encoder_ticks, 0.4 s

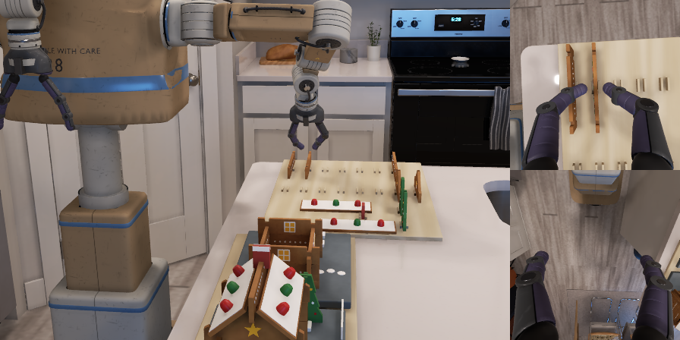R joints 126 -13 -106 79 -73 39 92, 347 7 291, 0 0 -100, 0 100 0, 126, tips 0 -74 146, 0 74 147. L joints 103 79 106 121 36 -19 -10, -259 511 85, -46 1 -89, 2 100 0, 21, tips 0 19 146, 0 -19 147. Torso joints 652. Base. Camera 1588 616 604, -94 -13 -30, -13 99 -2
3484,1903,843,2941,1216,2495,3096,126,0,-74,146,0,74,147,3216,2951,3260,3423,2456,1829,1929,21,0,19,146,0,-19,147,652,0,0,2048

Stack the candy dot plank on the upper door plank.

3484,1903,843,2941,1216,2495,3096,126,0,-74,146,0,74,147,3231,2973,3295,3402,2400,1820,1950,22,0,20,146,0,-19,147,652,0,0,2048
